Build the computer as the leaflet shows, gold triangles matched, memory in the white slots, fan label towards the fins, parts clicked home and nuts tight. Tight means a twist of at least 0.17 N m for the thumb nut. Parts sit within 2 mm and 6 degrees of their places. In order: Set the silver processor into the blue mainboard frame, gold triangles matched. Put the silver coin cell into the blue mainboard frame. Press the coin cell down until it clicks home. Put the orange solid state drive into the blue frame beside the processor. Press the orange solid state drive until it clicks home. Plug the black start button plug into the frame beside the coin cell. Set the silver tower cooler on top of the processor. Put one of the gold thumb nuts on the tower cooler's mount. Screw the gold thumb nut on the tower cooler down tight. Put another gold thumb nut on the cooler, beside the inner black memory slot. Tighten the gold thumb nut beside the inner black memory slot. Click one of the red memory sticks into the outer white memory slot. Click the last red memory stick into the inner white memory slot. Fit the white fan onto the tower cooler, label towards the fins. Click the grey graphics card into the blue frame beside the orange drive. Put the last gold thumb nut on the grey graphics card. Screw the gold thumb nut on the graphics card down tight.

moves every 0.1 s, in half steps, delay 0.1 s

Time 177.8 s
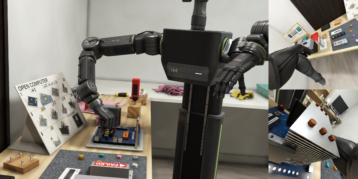C512 R473615566500600500595499470000t501531605i524548605m505537562r492534555l482534550e446531632 L567543459500600500590500545081t513510603i518411604m503410605r489410602l476412586e656504501

Rt513509498
Rt513511497i494489495
Rt512513496i494489495
Rt512514495i494488494
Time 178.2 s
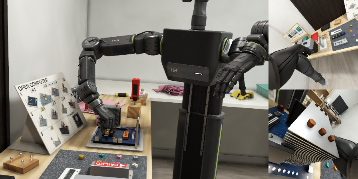C512 R473615566500600500595499470004t505527605i521550605m505537562r492534555l482534550e445531632 L567543459500600500590500545081t513510603i518411604m503410605r489410602l476412586e656504501

Rt512515494
Rt511516494i497486495
hold
Rt503498500i498503500
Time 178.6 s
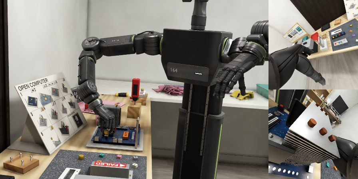C512 R473615566500600500595499470007t512525605i514553605m505537562r492534555l482534550e445531632 L567543459500600500590500545081t513510603i518411604m503410605r489410602l476412586e656504501

Rt501495500i499506500
Rt500495500
Rt495497500i504503500
Rt489501500i510499500
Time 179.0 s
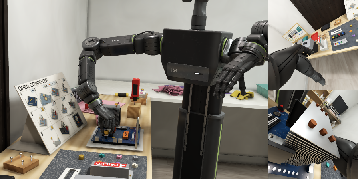C512 R473615567500600500595499470014t513521605i513558605m505537562r492534555l482534550e446531632 L567543460500600500590500545081t513510603i518411604m503410605r489410602l476412586e656504501

Rt485506500i513495500
Rt488508499i511493500
Rt497510499i504491499
Rt507513499i496488497
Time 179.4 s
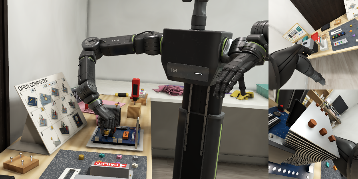C512 R473615566500600500595499470007t498526605i527553606m505537562r492534555l482534550e446531632 L567543459500600500590500545081t513510603i518411604m503410605r489410602l476412586e656504501

Rt513515498i492485495
Rt514509499i493489496
hold
Rt513509499i494490496
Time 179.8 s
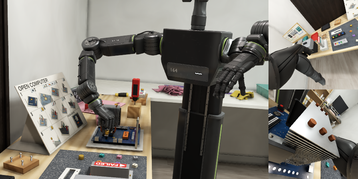C512 R473615566500600500595499470000t502530605i524549605m505537562r492534555l482534550e445531632 L567543459500600500590500545081t513510603i518411604m503410605r489410602l476412586e656504501

Rt512511497i494489495
Rt512512496i494489495
Rt513513495
Rt512515495i496487495
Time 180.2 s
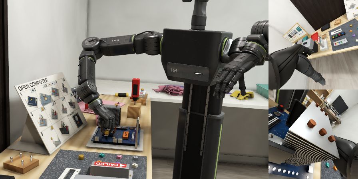C512 R473615566500600500595499470005t505527605i519551605m505537562r492534555l482534550e445531632 L567543459500600500590500545081t513510603i518411604m503410605r489410602l476412586e656504501

Rt511516494
Ri498486494
Rt504499500i496502500
Rt503497500i497505500
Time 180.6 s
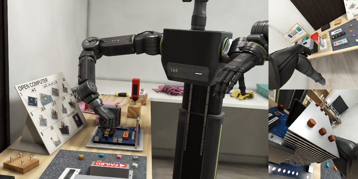C512 R473615566500600500595499470007t511525605i515553605m505537562r492534555l482534550e445531632 L567543459500600500590500545081t513510603i518411604m503410605r489410602l476412586e656504501

Rt502495500i498506500
Rt499497500i502504500
Rt492499500i508501500
Rt486504500i512496500
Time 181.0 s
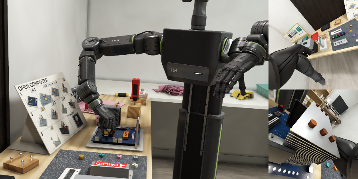C512 R473615567500600500595499470015t512520605i514559606m505537562r492534555l482534550e446531632 L567543460500600500590500545081t513510603i518411604m503410605r489410602l476412586e656504501

Rt486507500i512493500
Rt493509499i507492499
Rt503512499i499490498
Rt511515499i493486496
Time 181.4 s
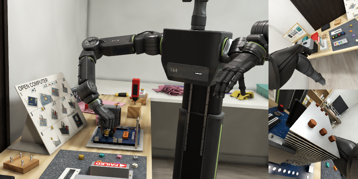C512 R473615566500600500595499470004t498527605i527551605m505537562r492534555l482534550e446531632 L567543459500600500590500545081t513510603i518411604m503410605r489410602l476412586e656504501

Rt513514498i492485495
Rt514509499i494490496
Ri494490496
Rt513509497i493490495
